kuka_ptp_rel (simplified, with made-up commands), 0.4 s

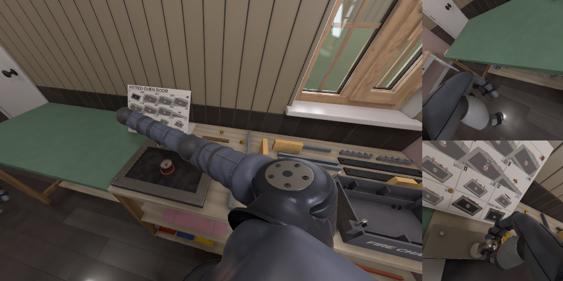R joints 65 13 -36 44 0 -104 93, 693 -330 96, 0 -1 -100, 6 -100 1, 18, tips 12 29 125, 25 62 126, 6 61 125, -10 43 56, -22 42 51. L joints 74 29 -63 61 59 -63 16, 737 207 154, 0 0 -100, -97 22 0, 29, tips 15 -24 125, 24 -69 125, 6 -69 126, -10 -40 66, -21 -39 60. Torso joints 658. Base. Head -51 42. Camera 102 -64 596, 47 -57 -67, -77 -63 0

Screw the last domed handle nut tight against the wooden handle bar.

R: PTP_REL {A1 -0.21, A2 0.20, A3 -0.02, A4 0.72, A5 0.06, A6 -0.38, A7 0.04}
R: GRIP(32.0)
R: SET_thumb({thumb_x 1.0, thumb_y -9.6, thumb_z -0.6})
R: SET_index({index_x 0.6, index_y 10.0, index_z 0.1})
R: SET_middle({middle_x 0.0, middle_y 9.3, middle_z 0.2})
R: SET_ring({ring_x 0.2, ring_y -0.5, ring_z 1.7})
R: SET_little({little_x -0.5, little_y -0.6, little_z 1.5})
L: PTP_REL {A1 -0.04, A2 0.24, A3 0.02, A4 0.48, A5 -0.05, A6 -0.09, A7 0.22}
L: GRIP(29.6)
